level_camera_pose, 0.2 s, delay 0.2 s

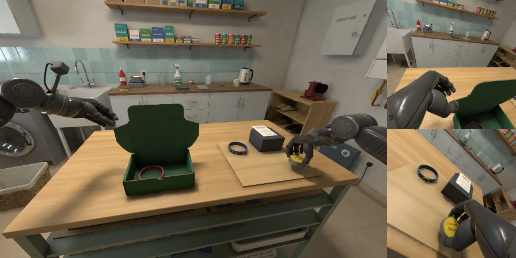R 418 368 473, 0 100 0, -18 0 98, 47, tips 16 14 124, 22 76 126, 4 78 126, -13 70 122, -28 71 109. L -286 211 478, 68 71 19, 27 0 -96, 20, tips 15 -29 124, 21 -64 126, 4 -64 125, -12 -65 122, -28 -67 110. Base. Head -4 16. Camera 429, 1 45 89, 100 -1 0
R605592368500600500482500598047t500500500i500500500m500500500r500500500l500500500 L429553370568571519527500404020t500500500i500500500m500500500r500500500l500500500 B500500500 E500500

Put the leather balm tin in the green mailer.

R590577367500600500482500598032t500523496i499486498m500490498r500498500 L428553370568570519527500404021t500501500
